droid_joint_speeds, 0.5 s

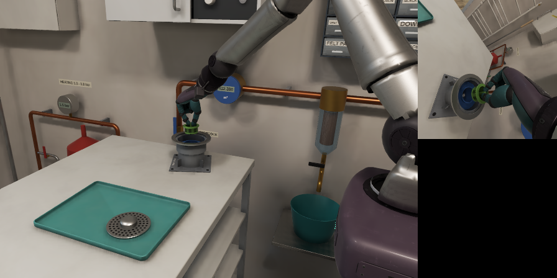R joints 28 40 6 87 12 10 -48, 649 -245 145, 7 -31 -95, 99 10 4, 0, tips 16 38 124, 17 56 126, 6 45 63, -10 42 56, -22 42 51. Torso joints 730. Camera 127 579 452, 45 -82 -35, -87 -49 2

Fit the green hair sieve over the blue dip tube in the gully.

[0.13, 0.12, 0.16, 0.09, -0.02, -0.27, -0.07, 1.00, 0.000, 0.000, 0.000, 0.000, 0.000, 0.000, 0.000, 0.000, 0.000, 0.000, 0.000, 0.000, 0.000, 0.000, 0.000, 0.000]
